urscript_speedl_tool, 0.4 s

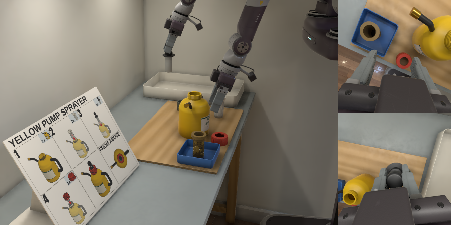R -6 396 1597, -35 93 -1, -4 0 100, 29. L 156 510 1273, -33 94 2, 5 0 100, 70. Camera 694, 0 39 92, 100 0 0

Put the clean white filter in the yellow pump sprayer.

speedl(in_tool([0.001, 0.000, 0.002, 0.00, 0.00, 0.00]), a=5) # right
rq_move(209) # right
speedl(in_tool([-0.053, 0.240, -0.028, -0.20, 0.00, 0.58]), a=5) # left
rq_move(65) # left
